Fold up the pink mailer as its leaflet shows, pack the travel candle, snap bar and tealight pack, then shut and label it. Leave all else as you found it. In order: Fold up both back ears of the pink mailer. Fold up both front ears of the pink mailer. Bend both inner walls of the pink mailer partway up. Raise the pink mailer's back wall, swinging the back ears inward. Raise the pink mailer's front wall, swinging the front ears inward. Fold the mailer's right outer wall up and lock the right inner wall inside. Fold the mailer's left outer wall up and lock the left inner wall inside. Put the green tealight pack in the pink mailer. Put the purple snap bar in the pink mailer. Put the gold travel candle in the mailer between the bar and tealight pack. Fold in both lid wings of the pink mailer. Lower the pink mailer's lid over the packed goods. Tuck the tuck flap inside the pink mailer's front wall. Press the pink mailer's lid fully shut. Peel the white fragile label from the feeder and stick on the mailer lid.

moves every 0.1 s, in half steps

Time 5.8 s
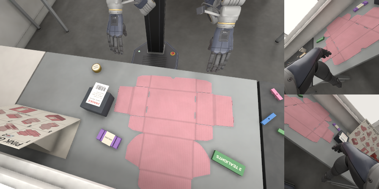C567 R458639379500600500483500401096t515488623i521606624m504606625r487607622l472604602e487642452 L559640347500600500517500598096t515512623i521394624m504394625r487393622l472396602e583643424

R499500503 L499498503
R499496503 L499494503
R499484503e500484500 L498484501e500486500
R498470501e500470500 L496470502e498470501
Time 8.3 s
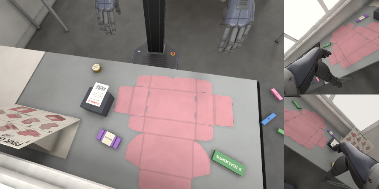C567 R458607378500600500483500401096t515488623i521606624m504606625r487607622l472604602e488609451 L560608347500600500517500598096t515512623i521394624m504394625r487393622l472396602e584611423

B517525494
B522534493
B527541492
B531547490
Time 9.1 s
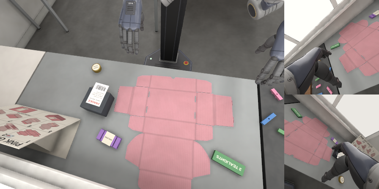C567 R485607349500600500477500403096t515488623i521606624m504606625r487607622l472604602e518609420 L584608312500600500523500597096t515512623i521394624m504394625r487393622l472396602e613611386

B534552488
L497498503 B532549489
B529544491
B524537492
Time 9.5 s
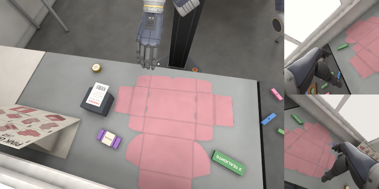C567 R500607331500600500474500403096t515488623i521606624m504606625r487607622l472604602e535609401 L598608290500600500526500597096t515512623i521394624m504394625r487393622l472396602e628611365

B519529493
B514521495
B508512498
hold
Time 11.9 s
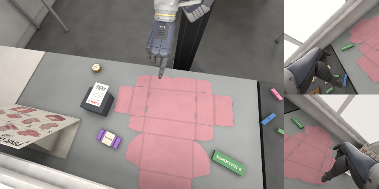C567 R506607323500600500473500404072t515488623i515605624m506544577r490539570l478538562e543609393 L603608281500600500528500596071t515512623i515396624m506457574r490460566l479461559e635611355

Rr500501496l501501497
R492506497497496499500t500505502i500489502 L491506500498502501500t500495501i500506501
R473530475493486499500t500512501i500483498 L472528491495510503500t500488501i500512501
R455550455490478498500i500485496 L453548484491516504500t500487501i500511500
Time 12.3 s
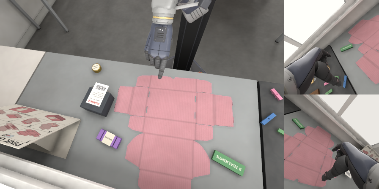C567 R504610321500600498477498403060t515493624i515594625m506543574r490540566l479539559e540611392 L601611280499600499531502595061t515506624i515404627m506457574r490460566l479461560e633613356

R445558448488474499500t500511499i500492494 L445556481490518507500t500489498i500507498
R445560448488474499500t500510494i500496494 L445556481490518507500t500490492i500507490
R448560449488474497500t500507495 L450554482489518505500t500494494i500505493
R449558451486474498500t500504494e464508475 L450556482489518505500t500497494i500503493
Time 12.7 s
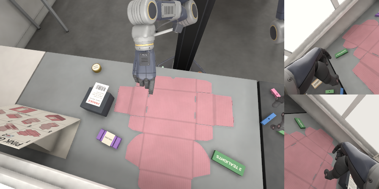C567 R492623309503600491497491400041t515508620i515584617m506543574r490540566l479539559e531615388 L589623275494599492543510590041t515492618i515416619m506457574r490460566l479461560e627619362

R449558451486474498500t500502497i500499500e466504470 L450556482490518507500t500497498i500501500l500500499
R449558451486474498500t498500499i500500499e461502463 L448556482488518508500t500499498i500500498
R446560450487472500500t500500498e456498457 L448556482488518508500t497500499
R446558450487472500500t500500498e453492451 L448556482489520505500t500501499i500499499l501500500
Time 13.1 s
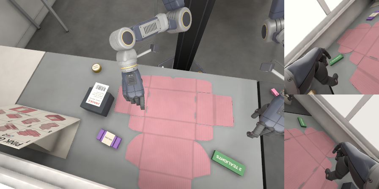C567 R481636297507598482517482403040t515509617i515584616m506543574r490540566l479539559e523616380 L578636270487598486555519582039t515490616i515416616m506457574r490460566l478461559e622622365

R447558452486474498500e448486449 L450554482489518505500
R447558452486474498500e442482446 L450556483490518507500
R448558454486474498500i500500501 L451556485490518507500
R448558454487474500500 L452554483490518507500
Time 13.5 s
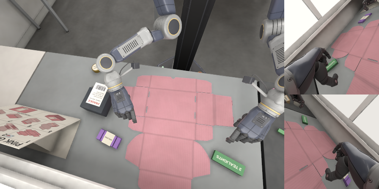C567 R470649286513596475535472411040t515509615i515584616m506543574r490540566l479539559e510612369 L566649266480596481565527571040t515491615i515415616m506457574r490460566l479461559e620622364

R450556455488474499500 L453552484490518507500
R455548459488476499500 L457548487489516505500
R472526478491486500500 L474528492493508503500
R491506495
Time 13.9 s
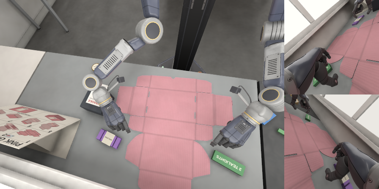C567 R461659277518594471548465420040t515509615i515584617m506543574r490540566l479539559e493606361 L557659262475594478571534562040t515491615i515415616m506457574r490460566l479461559e619621360

hold
hold
hold
hold
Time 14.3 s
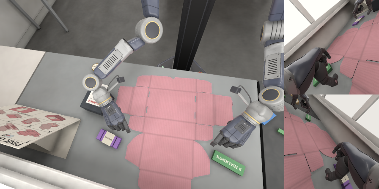C567 R461659278518594470549465420040t515509615i515584617m506543574r490540566l479539559e493606361 L558659263474594477571534562040t515491615i515415616m506457574r490460566l479461559e619621360

hold
Re488510512
Re481518522
Re480520523
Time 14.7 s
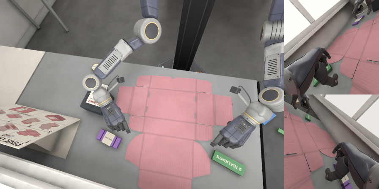C567 R461659277518594471549466420040t515509615i515584617m506543574r490540566l479539559e491608363 L557659262474594477571534562040t515491615i515415616m506457574r490460566l479461559e619621360

R499498503e477516522
Re477514522
Re477512522
Re477512522
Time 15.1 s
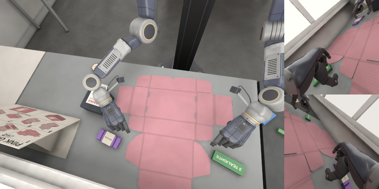C567 R461659277518594471549466420040t515509615i515584617m506543574r490540566l479539559e486612368 L557659262474594477571534562040t515491615i515415616m506457574r490460566l479461559e619621360

Re476510520
Re475508518
Re475504518
Re476502515
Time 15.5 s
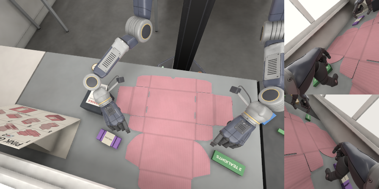C567 R461659277518594470549466420040t515509615i515584617m506543574r490540566l479539559e481614373 L557659262474594477571534562040t515491615i515415616m506457574r490460566l479461559e619621360

hold
hold
hold
R513522499 L492522502
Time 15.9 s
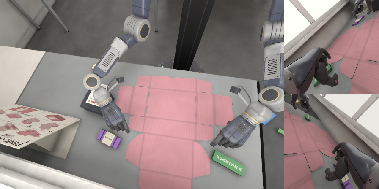C567 R461659278518594470548465420040t515509615i515584617m506543574r490540566l479539559e480614374 L557659262474594477571534562040t515491615i515415616m506457574r490460566l479461559e619621360

R520544495 L483544501
R514548496 L486548502
R505536497 L496538502e500498491
R502520504 L501520502
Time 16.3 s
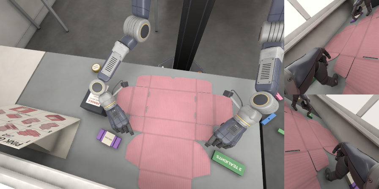C567 R464668276518594470548465420039t515510615i515584617m506543574r490540566l479539559e480613373 L555668262474594477571534562039t515490615i515415616m506457574r490460566l479461559e617621359

R503510505
Lt499502501
Lt499503501
Rt501496501
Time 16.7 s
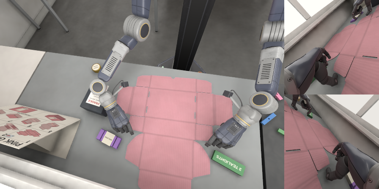C567 R463668277518594470548466420037t515512614i515584617m506543574r490540566l479539559e480613373 L555668262475594477571534562038t516489615i515415616m506457574r490460566l479461559e618621359

R503504501 L498502501
R504500500t501495502 L496498502t499504501
R507500501 L495498503t498504501
R512502501 L491500504
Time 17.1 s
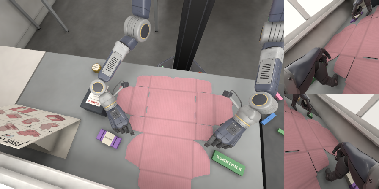C567 R464667276517594470548466420040t514509616i515584617m506543574r490540566l479539559e480613373 L554668262475594477571534562040t515491615i515415616m506457574r490460566l479461559e618621359

R516504501t501497501 L486500504
R519502502 L485500505
R514494502 L489492505t501500500
R512482503t503499500 L491482504t502500500
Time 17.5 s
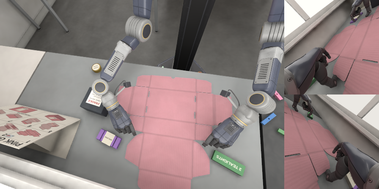C567 R466667276517594471549466420043t513506616i515584617m506543574r490540566l479539559e482614374 L552667262475594477571534562042t512493616i515415616m506457574r490460566l479461559e617621359

R514466502 L489470505t503498500
R521456501t504503499 L485460507t505497500
R533450500t505504499 L477454508
R547448496t506505499 L467452509t507496499
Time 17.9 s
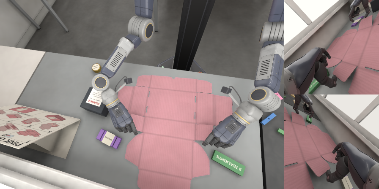C567 R470656275517594470549466420043t511506616i515584617m506543574r490540566l479539559e484616376 L549658263475594477571534562042t510493616i515415616m506457574r490460566l479461559e617621358

R563456493t508505499 L452456511t509496499
R575470491t508505499 L440464513t509495499
R579492490t508504499 L429478513t510496499
R576510489 L426494512
